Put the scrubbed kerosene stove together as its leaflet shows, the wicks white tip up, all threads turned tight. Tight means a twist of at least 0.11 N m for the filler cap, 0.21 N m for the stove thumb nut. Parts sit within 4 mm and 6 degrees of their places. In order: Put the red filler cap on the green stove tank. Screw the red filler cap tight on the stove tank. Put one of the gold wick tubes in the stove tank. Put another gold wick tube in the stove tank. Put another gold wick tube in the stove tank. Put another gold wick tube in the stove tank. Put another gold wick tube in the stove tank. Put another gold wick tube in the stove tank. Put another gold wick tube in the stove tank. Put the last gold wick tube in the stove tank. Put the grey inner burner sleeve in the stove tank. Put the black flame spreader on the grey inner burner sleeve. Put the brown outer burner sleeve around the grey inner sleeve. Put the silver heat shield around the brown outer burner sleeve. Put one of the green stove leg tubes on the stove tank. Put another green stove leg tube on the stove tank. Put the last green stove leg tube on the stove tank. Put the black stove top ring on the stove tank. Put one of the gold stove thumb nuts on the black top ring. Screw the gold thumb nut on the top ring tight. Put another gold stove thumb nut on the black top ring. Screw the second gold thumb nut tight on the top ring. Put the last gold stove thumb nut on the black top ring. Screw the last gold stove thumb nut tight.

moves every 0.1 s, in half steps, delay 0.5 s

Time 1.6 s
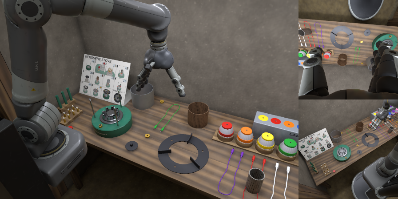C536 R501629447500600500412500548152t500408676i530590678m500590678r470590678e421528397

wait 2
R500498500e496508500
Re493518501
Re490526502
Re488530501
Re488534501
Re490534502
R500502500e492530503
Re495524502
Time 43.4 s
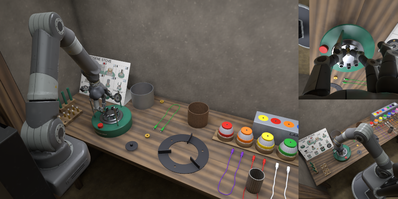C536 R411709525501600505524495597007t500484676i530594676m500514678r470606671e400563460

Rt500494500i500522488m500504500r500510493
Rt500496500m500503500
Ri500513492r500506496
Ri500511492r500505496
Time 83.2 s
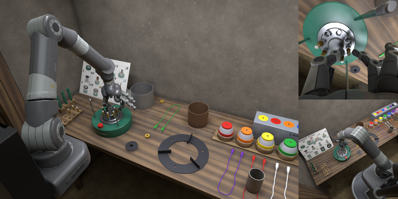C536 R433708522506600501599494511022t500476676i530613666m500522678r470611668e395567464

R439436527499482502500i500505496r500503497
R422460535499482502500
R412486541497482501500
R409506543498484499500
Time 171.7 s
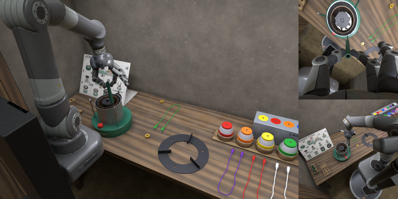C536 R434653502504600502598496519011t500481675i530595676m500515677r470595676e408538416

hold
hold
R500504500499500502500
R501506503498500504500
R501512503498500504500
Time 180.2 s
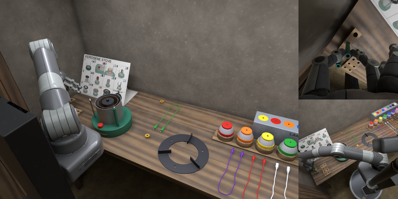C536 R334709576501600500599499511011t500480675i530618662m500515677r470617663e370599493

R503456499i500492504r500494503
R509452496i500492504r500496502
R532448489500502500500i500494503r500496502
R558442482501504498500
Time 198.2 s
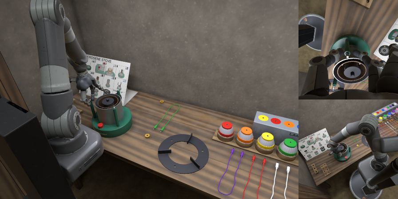C536 R397691524500600503524497597029t500473675i530620661m500526678r470616665e406549456

hold
hold
Rt500499501
Rt500491504i500495504m500509503r500496503
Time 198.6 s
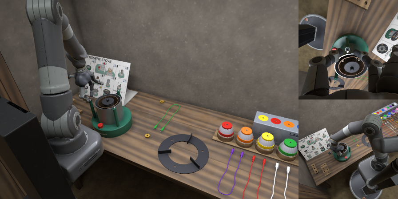C536 R397685524500600503524497597030t500472675i530625656m500526678r470624658e406547452

Rt500471507i500484512m500528505r500486510
Rt500449503i500474517m500550503r500481513
Rt500445497i500473516m500550498r500477513
Rt500463494i500480510m500533495r500487506
Rt500481495m500519495r500496501
Rt500489496m500509497r500503497
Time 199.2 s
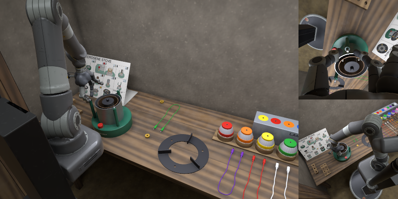C536 R397685524500600503524497597034t500470677i530624658m500528679r470622659e406547452

Rr500504497
R503496499t500501498i500495500m500497499r500498497
R516478495t500512500i500487500m500489500r500490497
R535460489500502500500i500488500m500489500
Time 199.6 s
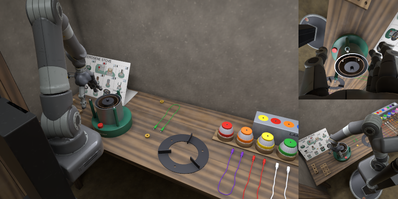C536 R397685524500600503524497597142t500416679i530595676m500582681r470592680e406547452

R565462477497504501500t500510500i500488500m500489500r500495498
R590476469497506501500t500508500i500488500m500489500r500491499
R602490466497506501500t500507499i500488500m500489499r500489499
R605500466497506501500t500506499i500488500m500489499r500490499
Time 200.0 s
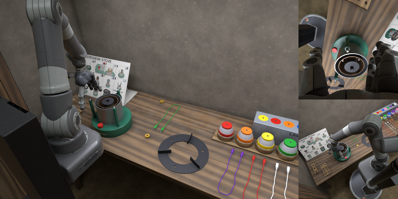C536 R397685524500600503524497597152t500408676i530589678m500589678r470588681e406547451

R605508466498508499500t500507499i500495500m500490500r500489500
R604512467498506499500t500507500i500495500m500494500r500495500
R603514465498506499500t500509500m500496500r500494500
R601518464498506499500t500504500i500499500m500499500r500499500
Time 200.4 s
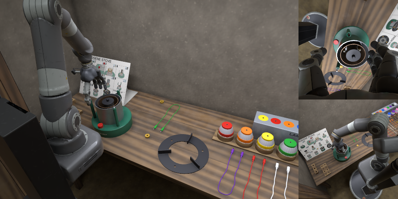C536 R410678520500600502527498596128t500422677i530572678m500574679r470576679e410544443

R601520464498506499500i500497500m500497500r500496500
R602522466498506499500t500501500i500499500m500499500r500499500
R602524466498504499500t500502500m500499500r500499500
R600528466498504499500t500508500i500496500m500497500r500497500
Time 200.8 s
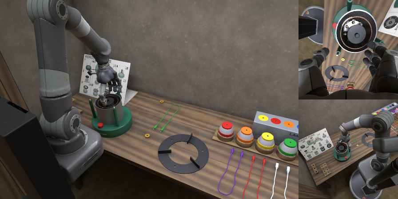C536 R433678512499600501531499595108t500430676i530562678m500561678r470562678e415543441

R602528466498506499500t500504500i500500501m500501500r500500501
R599530467498506499500i500501500m500501500r500501500
R599532467498504499500r500501500
R599534467498504499500
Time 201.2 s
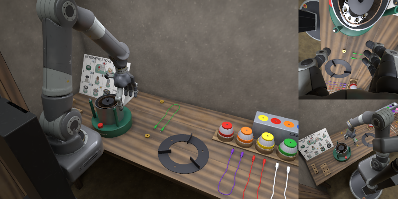C536 R453682505499600500535500594102t500433676i530560678m500559678r470560678e423545442

R598534466498506499500
R598536466498506499500
R597540468498506499500
R597544468500506500500
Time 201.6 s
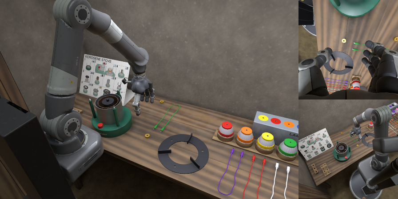C536 R478689497498600498539502592097t500438676i530559679m500559678r470559678e433549447

R594546469500506500500
R592548468499506497500
R587554470499506497500
R581558474498506499500
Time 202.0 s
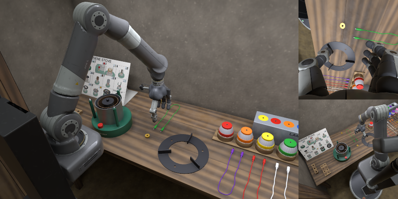C536 R497695491498600497542504591098t500438676i530560678m500559678r470559678e447557450

R567560478
R551558483e540554509
R529550492501502498500
R511540496498502499500
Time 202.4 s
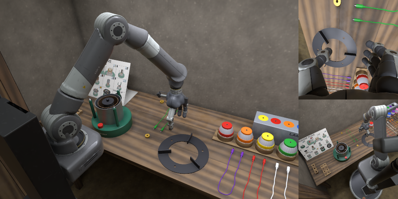C536 R518705484497600496546505589098t500438676i530560678m500559678r470559678e462568452

R503524499
R500510500
hold
hold
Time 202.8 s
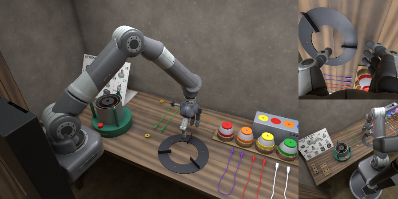C536 R536719478496600495549506587098t500438676i530560678m500559678r470559678e474581454

hold
hold
R500524500t500509500i500492500m500491500r500492500
R498544499t500513500i500488500m500487500r500488500
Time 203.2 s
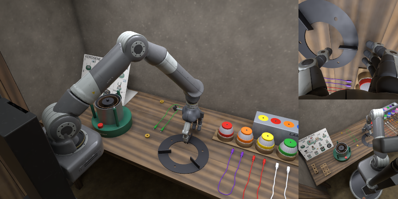C536 R538725478496600494549507587098t500438676i530560678m500559678r470559678e476586455

R499544497i500488500m500488500r500488500
R501530498i500488500m500488500r500488500
R500514500t500508500i500488500m500488500r500488500
R499506502t500511500i500488500m500488500r500488500
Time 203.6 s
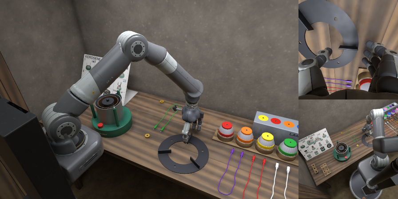C536 R538726478497600494549507587098t500438676i530560678m500559678r470559678e476585455

Rt500512500i500495500m500502500r500495500
Rt500499500i500495500r500495500
Rt500504499i500498500m500495500r500498500
R500504500500500500500t500514497i500492498m500487498r500492498
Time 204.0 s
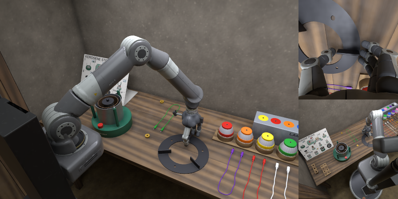C536 R538733477496600494549507587073t500449676i530547678m500546678r470546678e479591456

Rt500526494i500488497m500484497r500488497
Rt500528493i500487497m500485497r500487497
Rt500528493m500484497r500486497
Ri500487497
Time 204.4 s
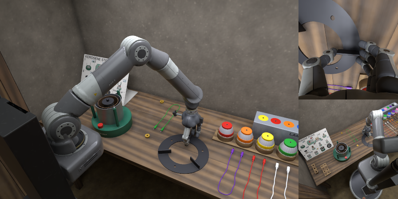C536 R538734477497600494549507587068t500453676i530537678m500545678r470537678e479591456

hold
hold
R497482501
R496460503
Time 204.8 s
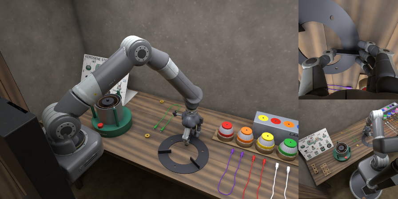C536 R538734477497600495550506587064t500454676i530536678m500542678r470535678e479591456

R487434509499496502500
R470414514499490502500
R452410525497484501500
R438416534497480501500
R428426540496478503500
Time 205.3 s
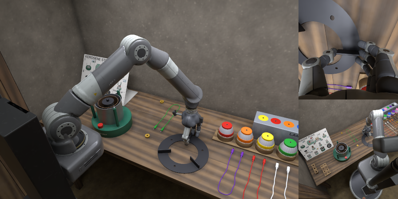C536 R537733477497600495550506587064t500455676i530536678m500542678r470536678e479590456

R423432542496478503500
R419438544496478503500
R417442545497478501500
R416446547497480501500
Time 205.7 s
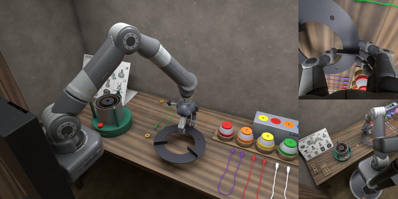C536 R532716480498600496543505590064t500455676i530536678m500542678r470536678e470577454

R414450546496482503500
R414452546496482503500
R413454548497482501500
R410456549497482501500
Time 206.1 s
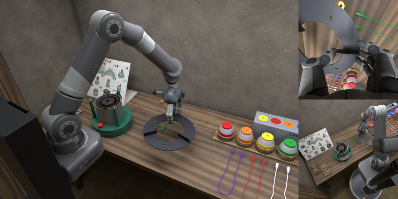C536 R513700491499600495525505597064t500455676i530536678m500542678r470536678e456564453

R410460549497482501500
R410462549497482501500
R408462550496482503500
R409464548497482501500
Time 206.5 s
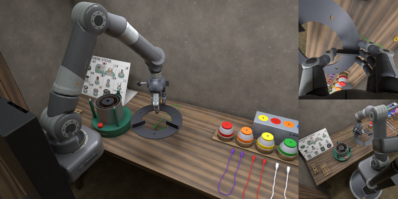C536 R494689501500600495511505599064t500455676i530536678m500542678r470536678e444555451

R408468550497482501500
R408470550497482501500
R409472551499482502500
R407474551499480502500
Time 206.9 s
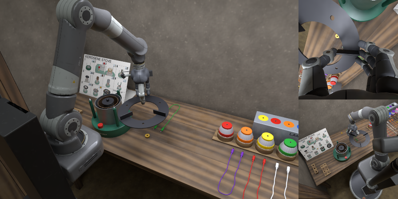C536 R474680511501600496497505600064t500455676i530536678m500542678r470536678e433550449

R405478551497480501500
R405482551497478501500
R405486551498476499500
R407494551498476499500
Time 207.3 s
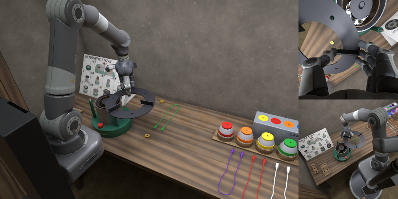C536 R453674522501600496484505599064t500455676i530536678m500542678r470535678e425548449

R409502548497478501500
R423518542497482501500
R442528531500486500500
R467534517
